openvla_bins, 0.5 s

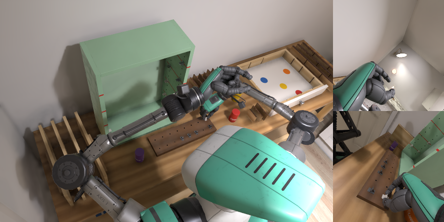R 197 31 1327, -14 60 79, -90 26 -35, 2, tips 15 35 125, 16 58 125, 7 44 69, -10 41 61, -22 40 55. L 229 -81 761, 98 15 -13, -19 93 -31, 9, tips 15 -30 124, 15 -65 125, 7 -43 74, -10 -40 66, -22 -39 59. Base. Camera 1126, 10 -57 -81

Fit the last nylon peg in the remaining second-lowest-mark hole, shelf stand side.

130 115 109 128 128 128 1 128 128 128 128 128 128 128 128 128 128 128 128 128 128 128 128 128 128 128 128 128 25 128 128 128 128 128 128 128 128 128 128 128 128 128 128 128 128 128 128
